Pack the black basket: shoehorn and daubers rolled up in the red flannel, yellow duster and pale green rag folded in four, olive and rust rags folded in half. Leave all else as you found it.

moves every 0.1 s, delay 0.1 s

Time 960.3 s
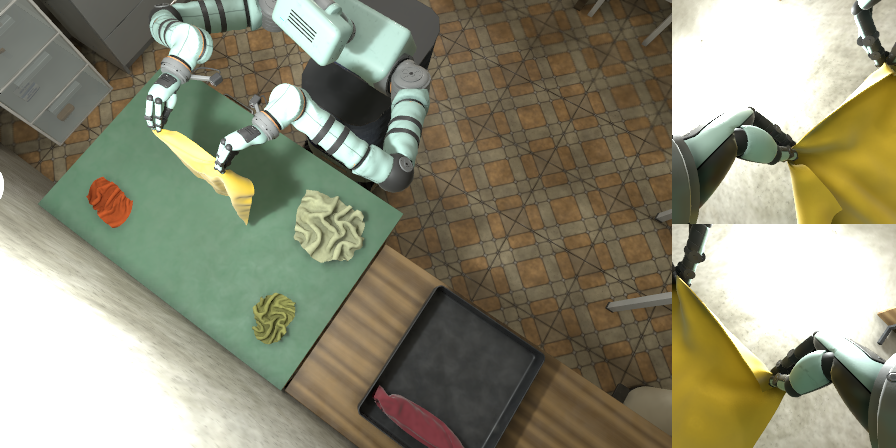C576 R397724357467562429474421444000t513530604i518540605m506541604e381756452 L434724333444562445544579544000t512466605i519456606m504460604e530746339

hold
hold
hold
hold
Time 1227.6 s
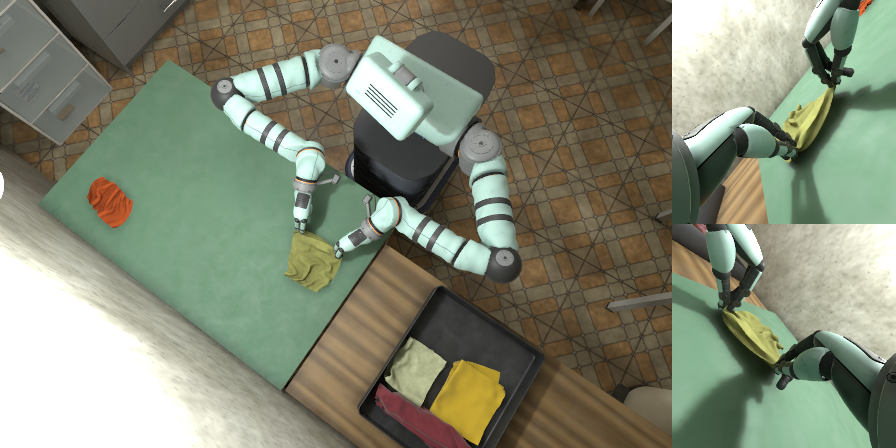C576 R471806320490593463475462411000t515546602i517552606m504529599e423769404 L497806302469592478576538553000t514463605i519454606m503461605e592759286

R499505500 L500505500
L500500500
hold
hold
hold
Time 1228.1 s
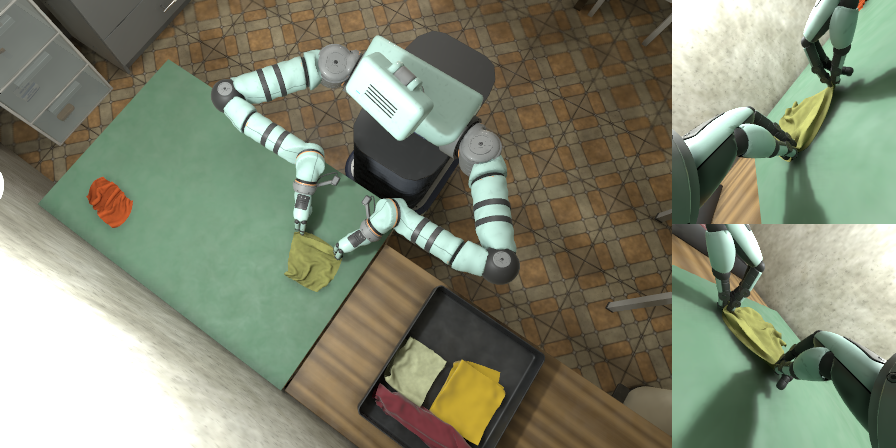C576 R471808320490593464476462411000t515546602i517552606m504529599e422770404 L497808301469593478576537553000t514463605i519454606m503461605e591760286

hold
R501498500
R500498499 L500498500
hold
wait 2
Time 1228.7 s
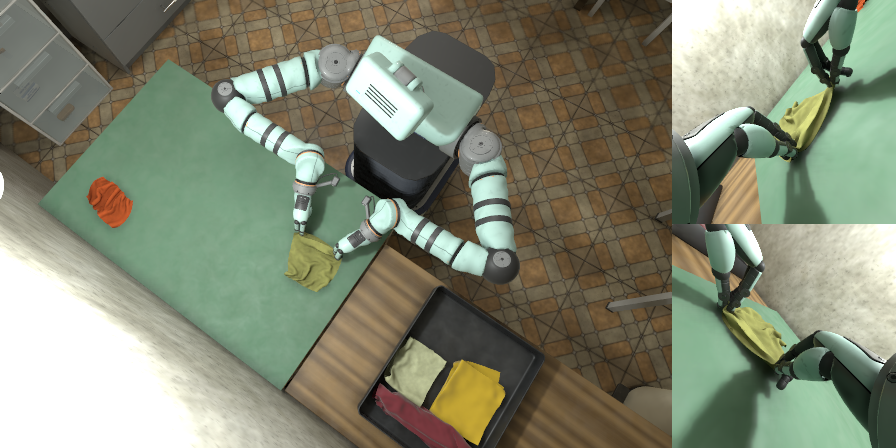C576 R470808319490593464476462411000t515546602i517552606m504529599e422770404 L496808301469593479576537553000t514463605i519454606m503461605e591760286

R501498501t502523486i500477490m500503502 L501498502t504466482i497522489m501509494
Rt499503497i500490495m500512504 Lt501485493i498507496m500497498
R502498502t498480502i501504498m499527506 L501498502t499510499i499488500m500480502
Rt499474502i501510499m499529506 Lt499518500i499487499m500479500
Rt499473502i501511500m499520503 L501497501t499524499i500485498m500481499
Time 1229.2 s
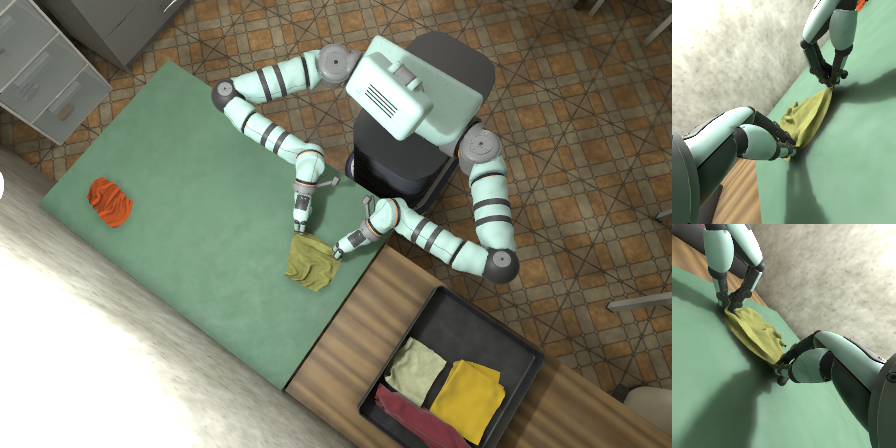C576 R471808319490593463476462411000t514539603i517554605m504545604e422770404 L497808302469593479576537553003t513464604i518449606m503450606e591760286

R501498501t499480500i501508500m500512500 L501497502t500517500i500491499m500491499
R501497502t499490500i500502500 L501498502t500508500m500497500
Rt499496500m500503500 L501498502t500502500
R501498502
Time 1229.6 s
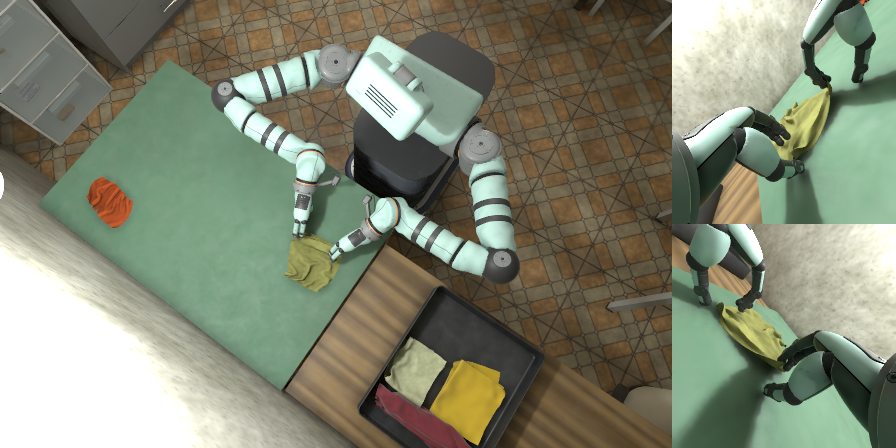C576 R471807320490593463475462411034t513516604i518563605m504562605e422770404 L497807302469593479576537553035t513484605i518437605m503437605e591760286

Rt500501500 L501498501
R502498501 L502498501
R502498501 L502498502
R501498502 L501498502
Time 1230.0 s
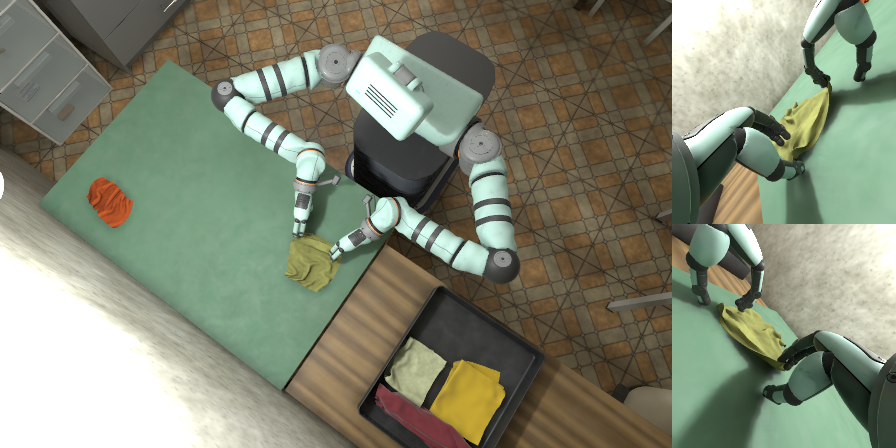C576 R471807320490593463475462411034t513516604i517563605m503562605e423770404 L497807302469593478576537553034t513484604i518437605m503437605e591759286

R501498502
hold
L501498501
R501498501
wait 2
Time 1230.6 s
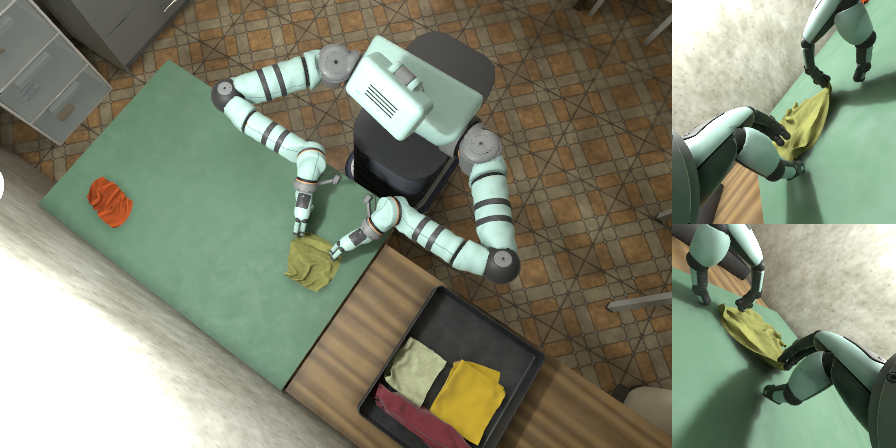C576 R471807320490593463476462411034t513516604i517563605m503562605e422770404 L497807302469593478576537553034t513484604i518437605m503437605e591759286

hold
R501489503502500500500 L502489502501500499500
R500480505504500499500 L505480502503500497500
R496478505505499499500 L507478498503500495500
R491480504506499499500 L506480493503501494500
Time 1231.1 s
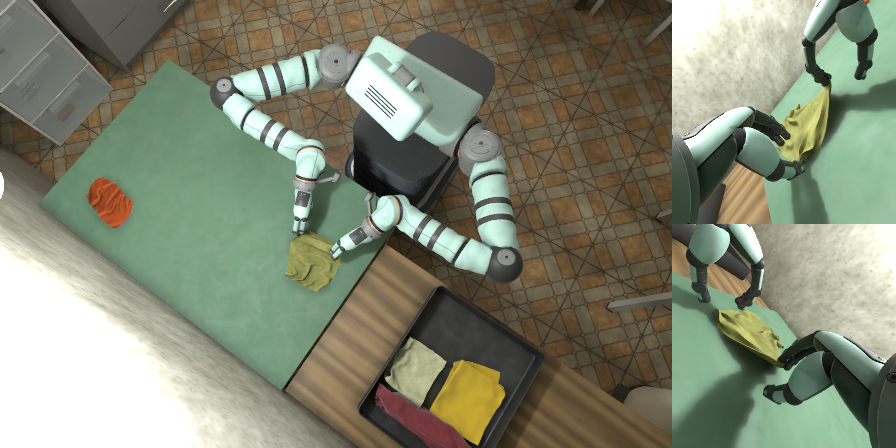C576 R471802321491594467475466409034t513516604i517563605m503562605e422764405 L499802302472594481577534554034t513484604i518437605m503437605e594754287

R486483502508500498500 L506483488504501494500
R483485500509500498500 L506486484505501493500
R482487499508499498500 L506488482505501493500
R481488500507499498500 L506488482505501493500
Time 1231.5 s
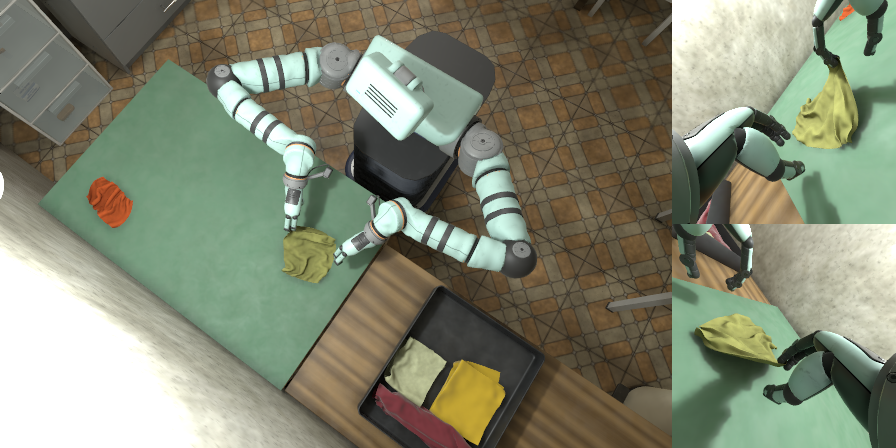C576 R464796322494597479476478406034t513516604i517563605m503562605e422759410 L502796296482598488581522555034t513484604i518437605m503437605e599749289

R480489500507499498500 L506488482504501493500
R481489500507499498500 L506489482504501494500
R482489500507499498500 L506490482504501494500
R484490500507499499500 L506490484503500495500
